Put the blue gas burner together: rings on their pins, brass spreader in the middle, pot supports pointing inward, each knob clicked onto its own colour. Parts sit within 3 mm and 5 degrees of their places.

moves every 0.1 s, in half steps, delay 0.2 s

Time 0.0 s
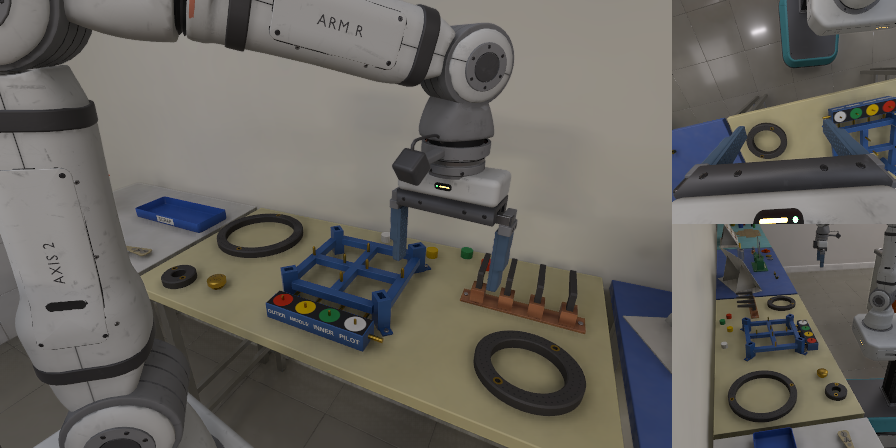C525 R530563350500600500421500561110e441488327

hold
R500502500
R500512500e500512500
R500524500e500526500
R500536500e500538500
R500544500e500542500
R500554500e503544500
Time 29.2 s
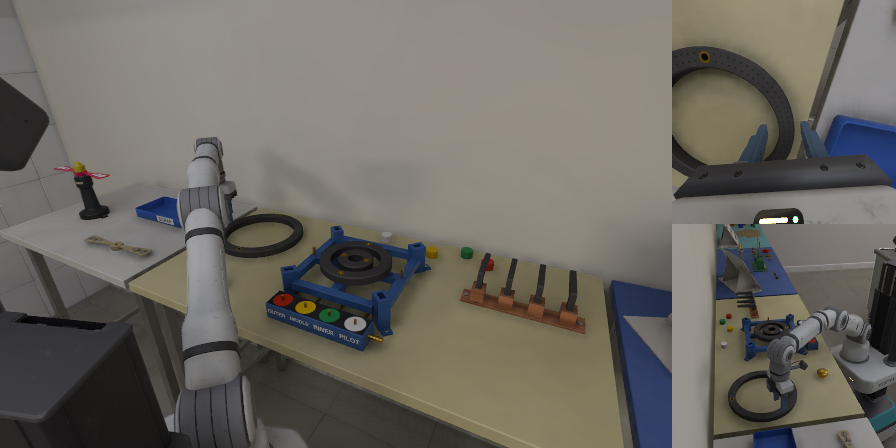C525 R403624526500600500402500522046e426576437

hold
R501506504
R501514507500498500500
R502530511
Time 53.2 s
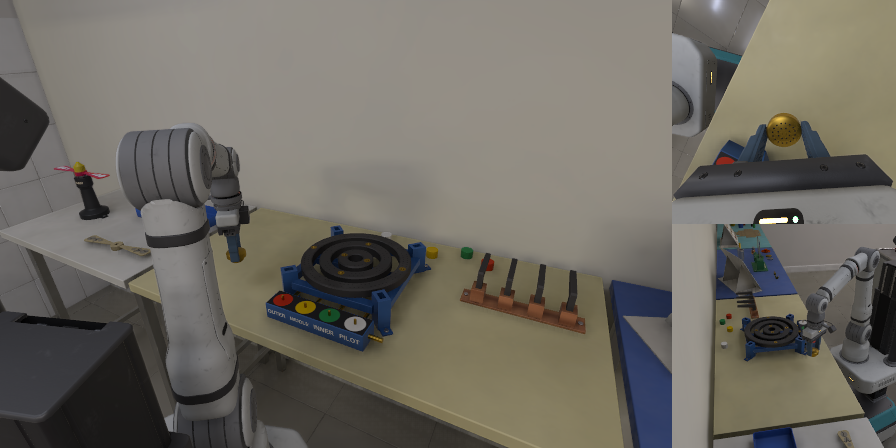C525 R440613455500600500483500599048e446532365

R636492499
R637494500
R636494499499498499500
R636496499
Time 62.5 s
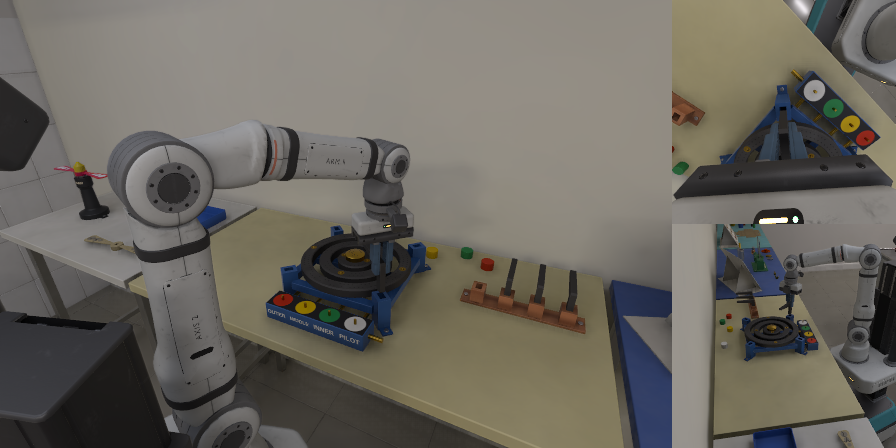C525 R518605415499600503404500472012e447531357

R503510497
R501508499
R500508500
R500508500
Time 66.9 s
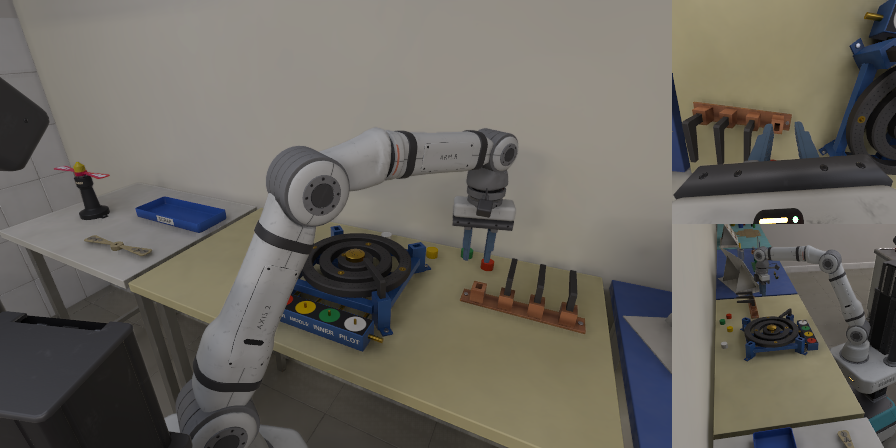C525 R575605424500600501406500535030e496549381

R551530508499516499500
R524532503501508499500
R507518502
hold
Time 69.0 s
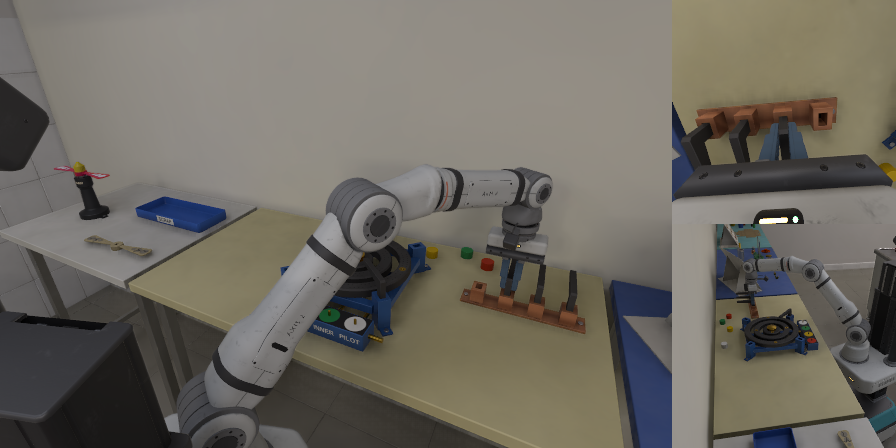C525 R591625426500600499413501549012e508559385

R497430500
R487408501500502500500
R461402505501506501500
R431406510503512500500
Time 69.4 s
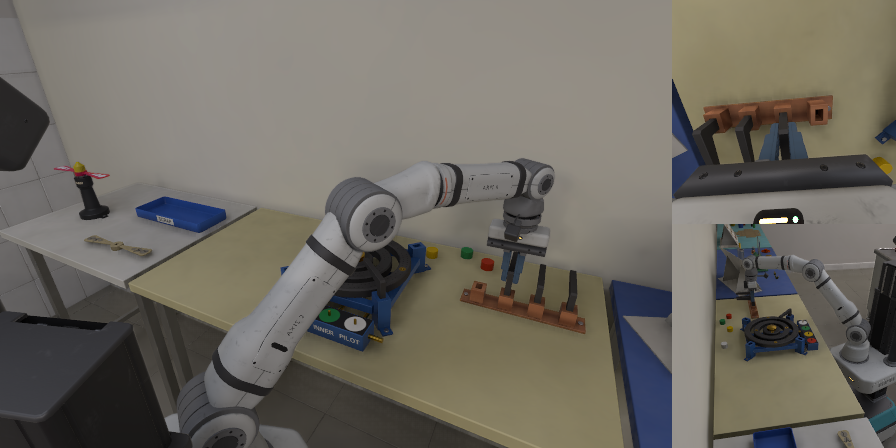C525 R591615426500600499413501549012e507558385

R406426515501518499500
R389448517500520500500
R379470517500522500500
R376482517500522500500
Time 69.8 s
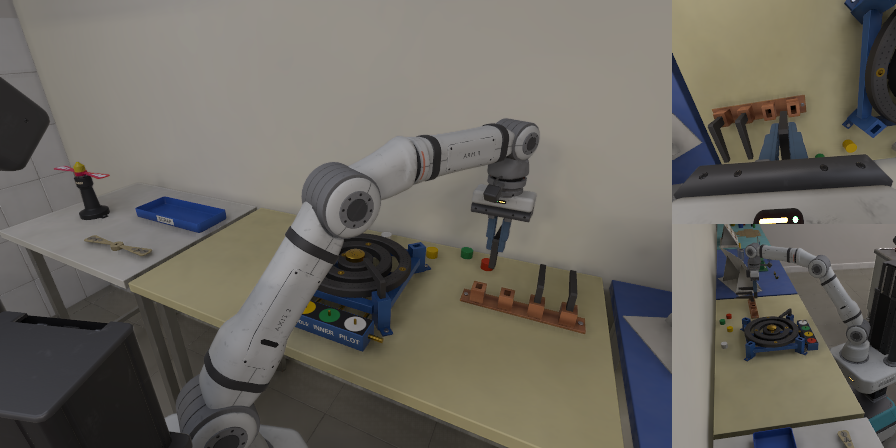C525 R575598429501600500418501558012e492546382

R374488519501522501500
R376490520503522500500
R374492519501524499500
R374492519500524500500
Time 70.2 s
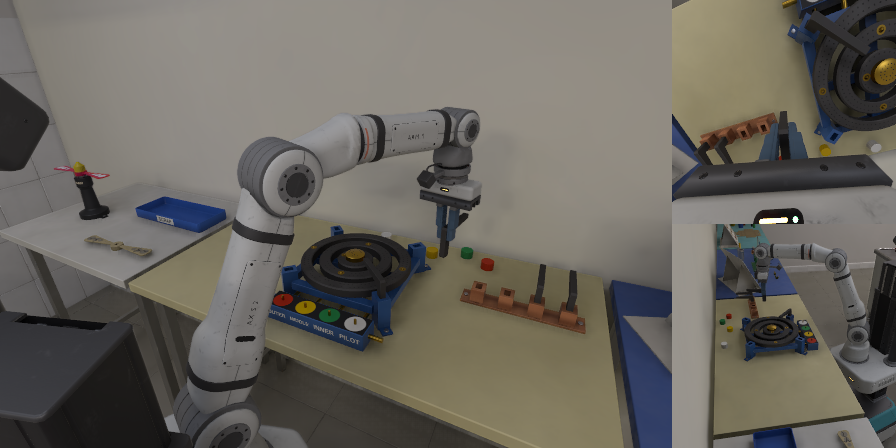C525 R548595432501600500429500570012e471536375

R377492519500522500500
R376492517501522501500
R374492519503522500500
R376492520501522499500
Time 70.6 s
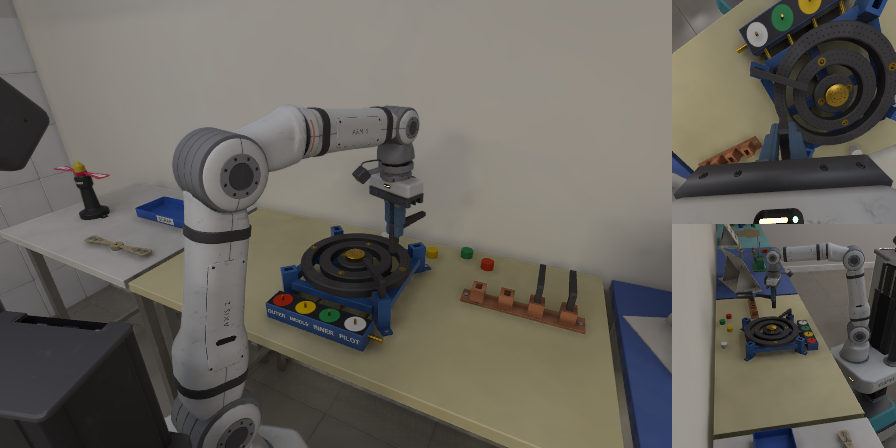C525 R521593436502600501442501582012e456532366

R376494520500522500500
R376496520500524500500
R376506520500524500500
R380518519500522500500
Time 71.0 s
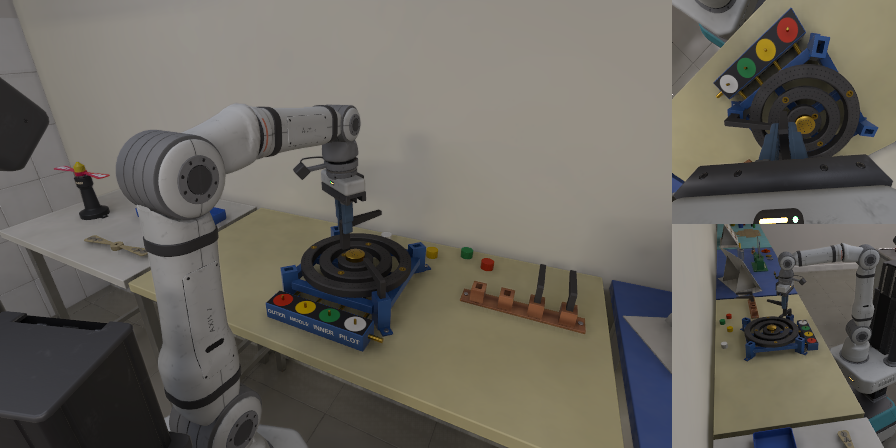C525 R494592440503600501457501590012e447531357

R400534517501518501500
R426548513501512501500
R457548509501506501500
R483540505500504500500
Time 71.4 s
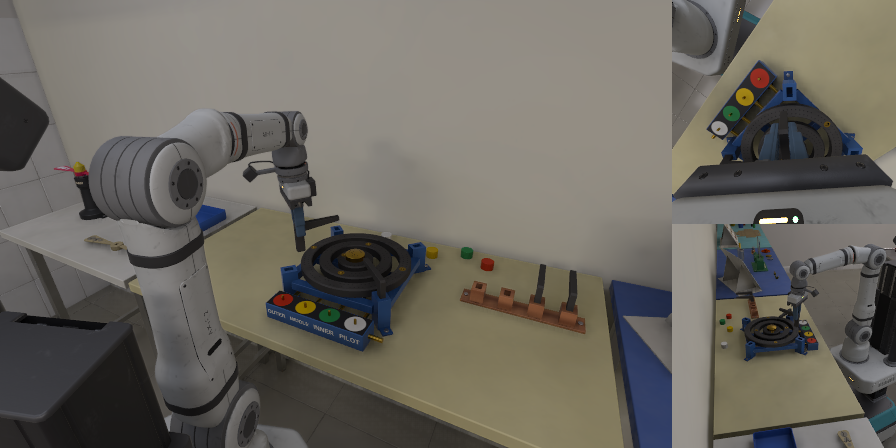C525 R471598443504600501471500596012e446531353

R496522501
R500508500500500500500
hold
hold
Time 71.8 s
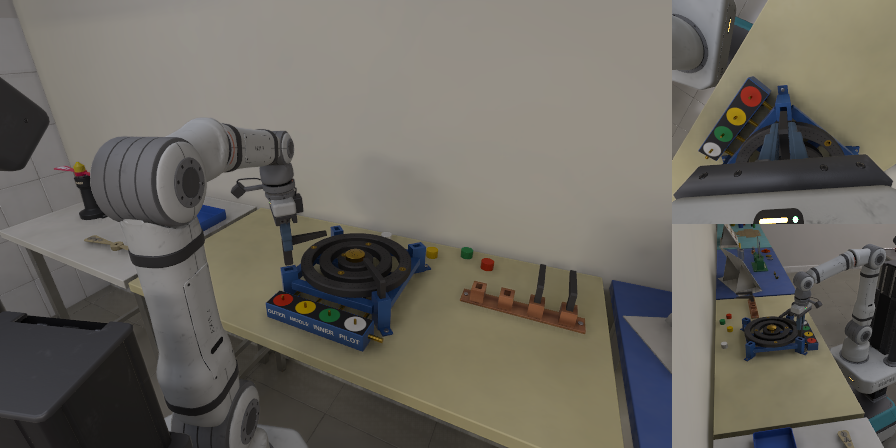C525 R467605444503600500473500596012e446531354

hold
R500502500
R500506500501500499500
R499508499
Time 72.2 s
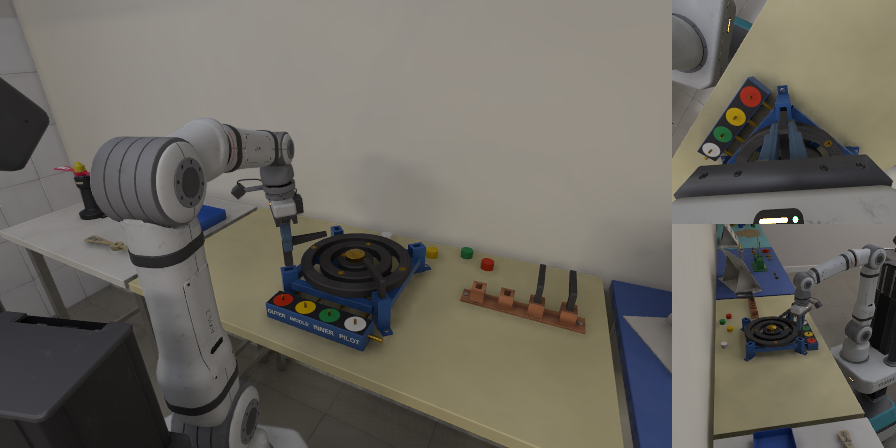C525 R467606444503600501473500596012e446531354

R497508497
R499510499
R500510500
R500508500
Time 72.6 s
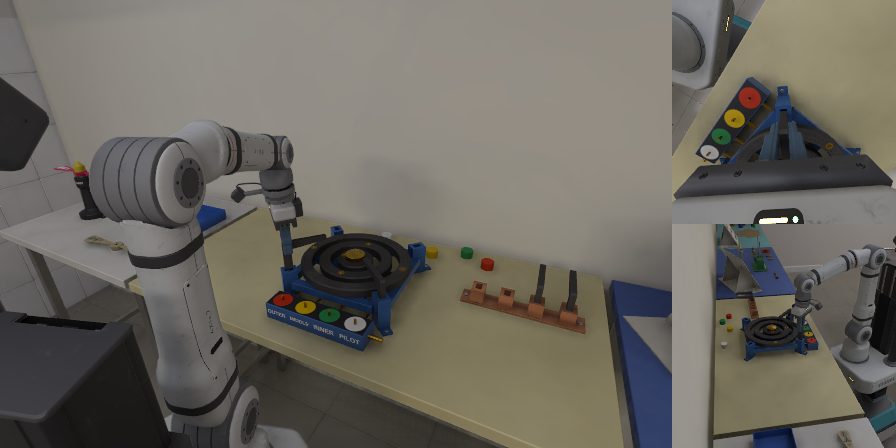C525 R467608443504600501473500596012e446531354

R500508500
R500508500
R500510500
R500508500
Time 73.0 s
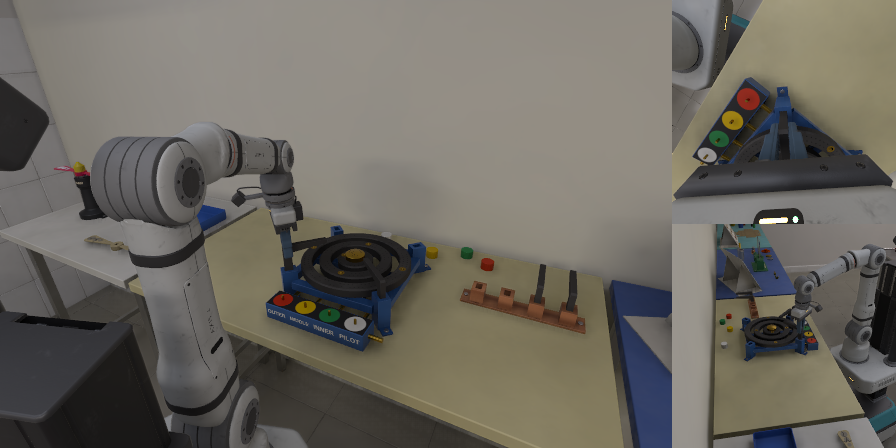C525 R467610444504600501473500596012e446531354

R500508500
R500508500
R500510500
R500510500
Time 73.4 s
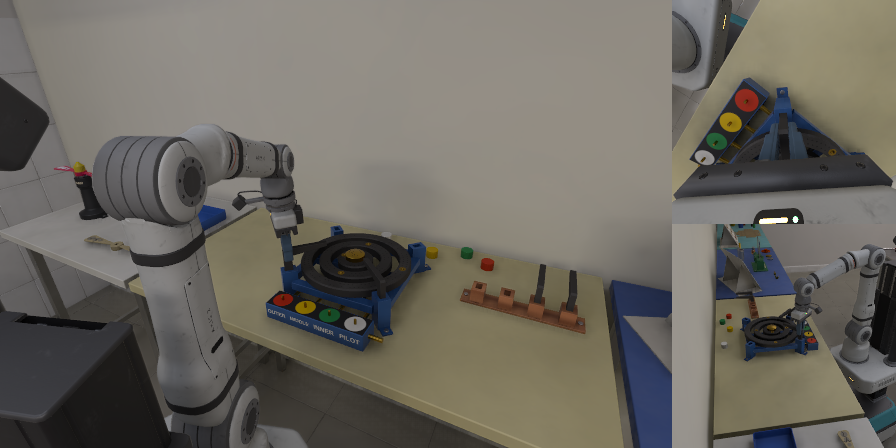C525 R467612444504600501473500596012e446531355

R500508500
R500508500
R501508499
R501508499
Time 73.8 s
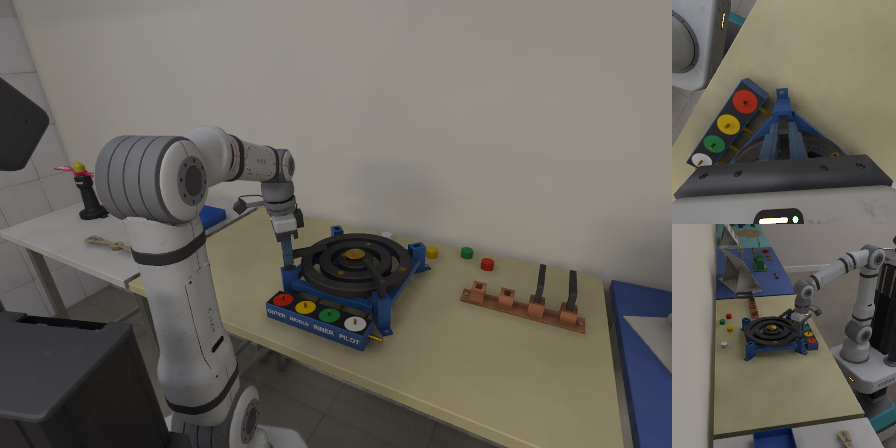C525 R467614444504600501473500596012e446531355

R500506500501500499500
hold
hold
R500498500
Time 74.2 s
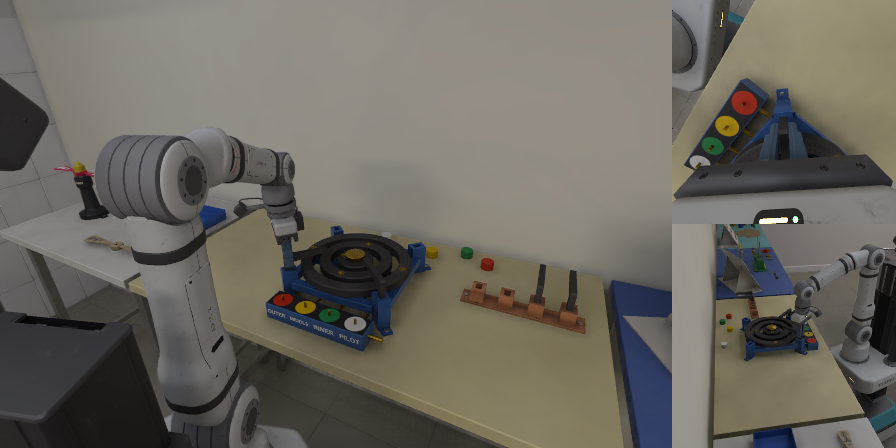C525 R467615443504600501473500596012e446531355

hold
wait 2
R500498500500500500510
R500500500
hold
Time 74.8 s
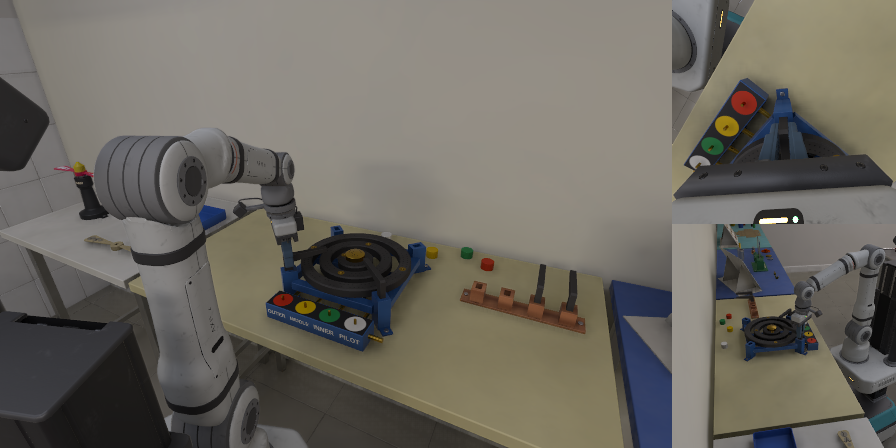C525 R467615443504600502473499596013e446531355

hold
hold
R500492500
R500480500
R510458499500498500500
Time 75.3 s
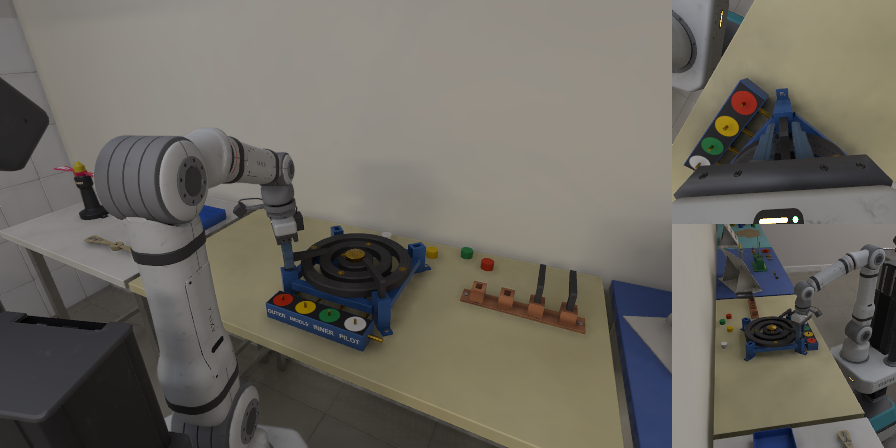C525 R467615443504600502473499596022e446531355

R524432497500496500508
R557438489500490500500
R596468481500484500500
R620492478500480500500
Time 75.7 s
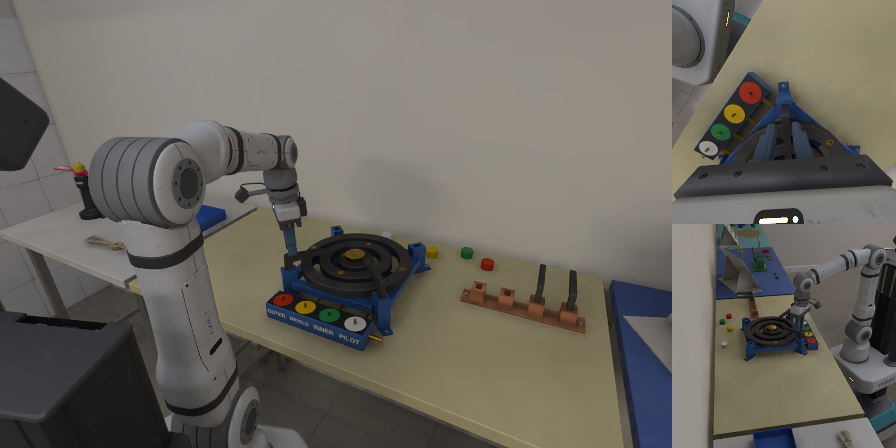C525 R473604442504600502469499595030e445531353

R627502477500480497500
R629506476500480497500
R629508476500478497500
R629508476500478497500
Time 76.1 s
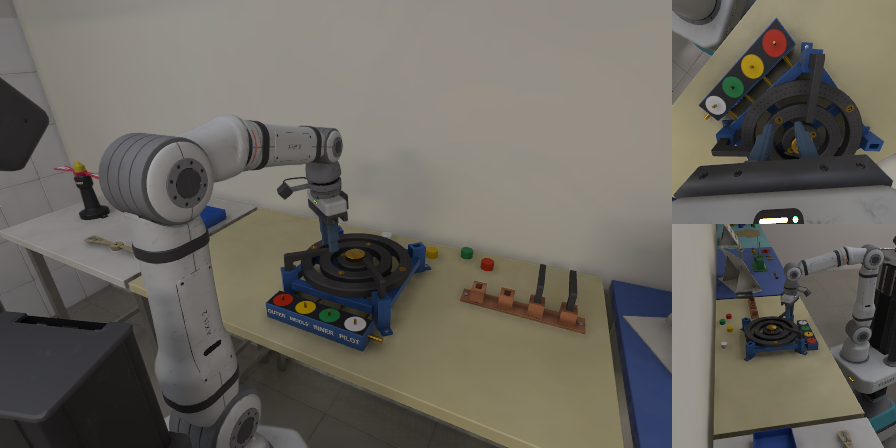C525 R499603438504600503456499590030e448531358

R629506476500480497500
R629506476500480497500
R629508476500480497500
R629508476500478497500
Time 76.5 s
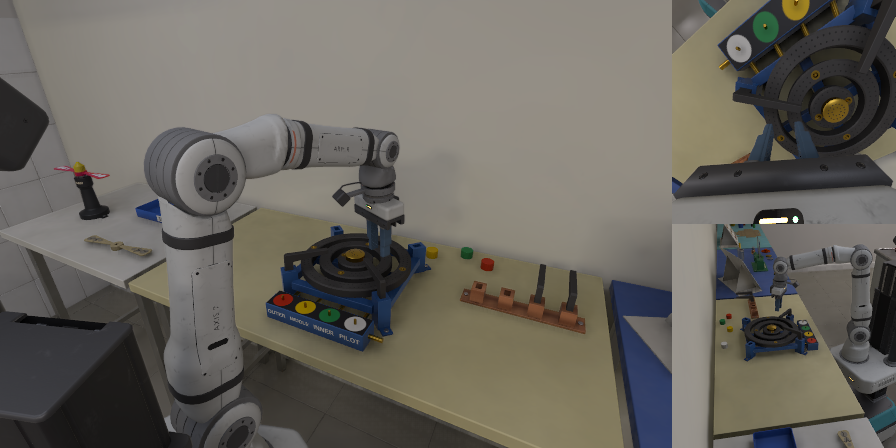C525 R526604433504600504442499582030e458533367

R630508477500478497500
R627508477500480497500
R627508477500480497500
R629508476500480497500
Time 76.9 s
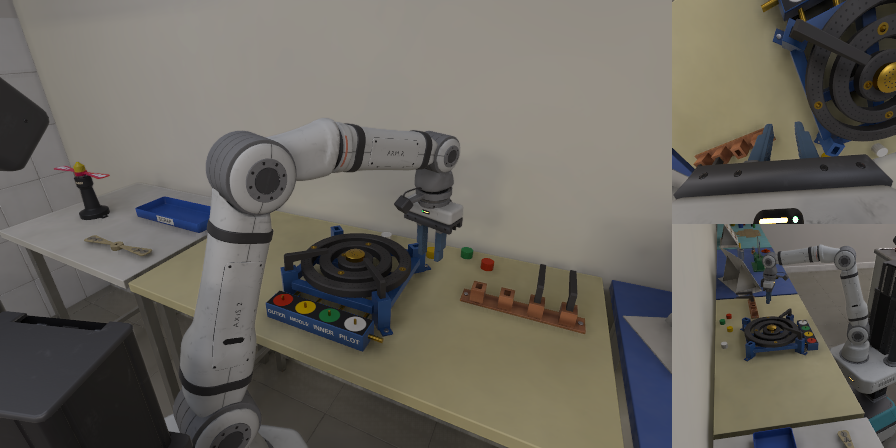C525 R553605428504600505430499572030e474537374

R630508477500480497500
R627506477501478499500
R627508477501478499500
R617512478500482497500
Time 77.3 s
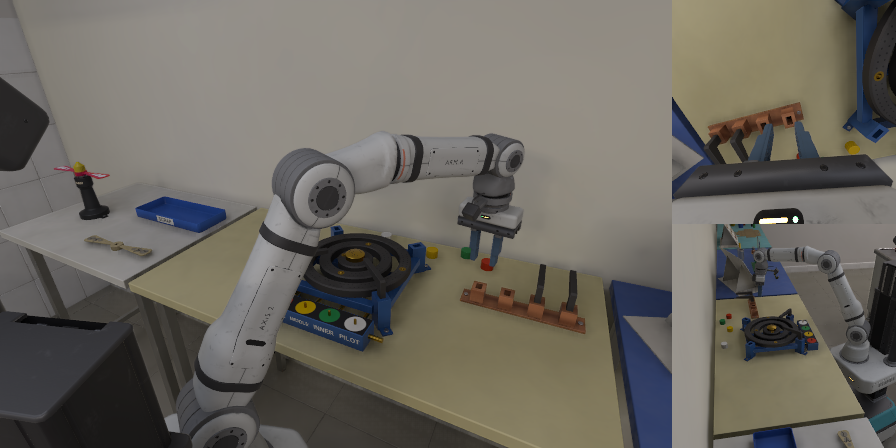C525 R581606423504600507420499560030e495547379

R602516481500484497500
R574522487500488497500
R543530494501494499500
R517524498501498499500
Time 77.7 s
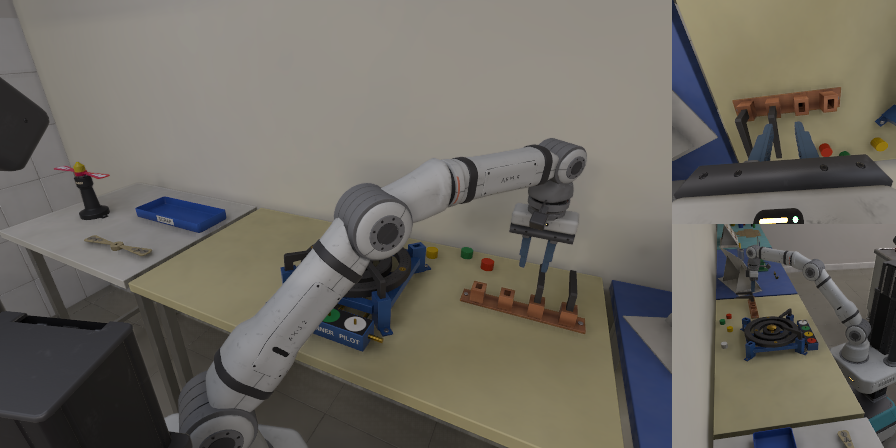C525 R602610419504600507413500550030e514563381

hold
R500504500
hold
hold
